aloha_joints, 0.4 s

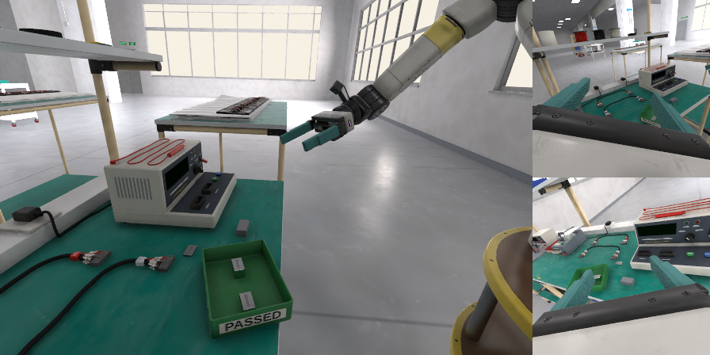R joints 62 26 25 114 81 49 45, 629 -346 214, 80 49 -35, 49 -87 -9, 101. L joints 40 4 0 139 101 71 9, 537 235 326, 86 -51 -7, -50 -79 -34, 110. Camera 659 287 365, 6 -93 -37, -100 -8 3
[0.705, 0.064, 0.005, 2.435, 1.759, 1.244, 0.149, 1.00, 1.088, 0.448, 0.439, 1.994, 1.408, 0.857, 0.792, 0.92]

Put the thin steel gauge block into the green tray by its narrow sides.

[0.706, 0.065, 0.004, 2.434, 1.757, 1.245, 0.150, 1.00, 0.831, 0.445, 0.486, 2.041, 1.787, 0.375, 0.693, 0.43]
